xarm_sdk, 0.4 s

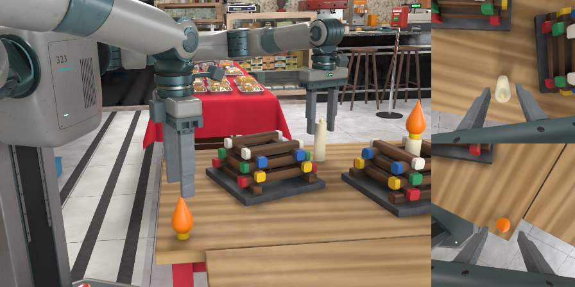R 485 -245 912, 0 0 -100, 65 -76 0, 66. L 720 248 896, 0 0 -100, -76 -65 0, 56. Base. Camera 746 -917 1213, -26 92 -30, 96 27 -2
right.set_servo_cartesian([485.2, -245.5, 912.2, 179.9, 0.0, 40.3])
right.set_gripper_position(439)
left.set_servo_cartesian([719.9, 248.3, 895.9, 180.0, 0.1, -49.3])
left.set_gripper_position(372)
base.move(0.0, 0.0, 0.0)

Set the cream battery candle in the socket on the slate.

right.set_servo_cartesian([485.5, -245.2, 912.0, 179.8, 0.0, 40.3])
left.set_servo_cartesian([720.4, 249.2, 897.2, 179.9, 0.1, -49.3])
left.set_gripper_position(137)
base.move(0.0, -0.2, 0.0)
